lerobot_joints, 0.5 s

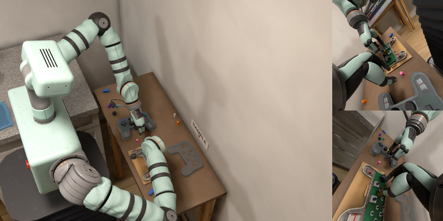R joints 46 42 -63 117 69 -66 28, 359 -24 66, -1 0 -100, 36 93 0, 12, tips 13 22 104, 13 57 106, 5 37 62. L joints 101 48 -131 116 2 -3 84, 361 93 68, -1 1 -100, -16 99 1, 12, tips 13 -22 105, 12 -56 105, 5 -36 62. Torso joints 328. Base. Camera 4 -836 1452, 29 55 -78, 90 -43 3
{"right_j1.pos": 46.4, "right_j2.pos": 42.3, "right_j3.pos": -63.1, "right_j4.pos": 117.4, "right_j5.pos": 69.5, "right_j6.pos": -66.2, "right_j7.pos": 28.2, "right_grip.pos": 15, "right_thumb_x.pos": 12.5, "right_thumb_y.pos": 21.8, "right_thumb_z.pos": 104.3, "right_index_x.pos": 12.8, "right_index_y.pos": 56.6, "right_index_z.pos": 105.5, "right_middle_x.pos": 5.4, "right_middle_y.pos": 37.0, "right_middle_z.pos": 62.1, "left_j1.pos": 101.1, "left_j2.pos": 48.4, "left_j3.pos": -131.1, "left_j4.pos": 116.2, "left_j5.pos": 2.2, "left_j6.pos": -2.7, "left_j7.pos": 84.2, "left_grip.pos": 15, "left_thumb_x.pos": 12.6, "left_thumb_y.pos": -21.9, "left_thumb_z.pos": 104.5, "left_index_x.pos": 12.5, "left_index_y.pos": -56.4, "left_index_z.pos": 105.0, "left_middle_x.pos": 5.4, "left_middle_y.pos": -36.4, "left_middle_z.pos": 61.9, "t1.pos": 327.5, "forward.pos": 0.0, "left.pos": 0.0, "turn_left.pos": 0.0}

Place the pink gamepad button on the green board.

{"right_j1.pos": 52.2, "right_j2.pos": 23.8, "right_j3.pos": -68.0, "right_j4.pos": 104.4, "right_j5.pos": 66.4, "right_j6.pos": -68.2, "right_j7.pos": 29.2, "right_grip.pos": 16, "right_thumb_x.pos": 12.7, "right_thumb_y.pos": 22.2, "right_thumb_z.pos": 105.0, "right_index_x.pos": 12.7, "right_index_y.pos": 56.8, "right_index_z.pos": 105.5, "right_middle_x.pos": 5.4, "right_middle_y.pos": 37.0, "right_middle_z.pos": 62.2, "left_j1.pos": 97.6, "left_j2.pos": 71.4, "left_j3.pos": -136.7, "left_j4.pos": 114.3, "left_j5.pos": -18.1, "left_j6.pos": 20.6, "left_j7.pos": 67.9, "left_grip.pos": 15, "left_thumb_x.pos": 12.8, "left_thumb_y.pos": -22.0, "left_thumb_z.pos": 104.5, "left_index_x.pos": 12.4, "left_index_y.pos": -56.1, "left_index_z.pos": 104.9, "left_middle_x.pos": 5.4, "left_middle_y.pos": -36.1, "left_middle_z.pos": 61.7, "t1.pos": 327.4, "forward.pos": 0.0, "left.pos": -0.1, "turn_left.pos": 0.0}
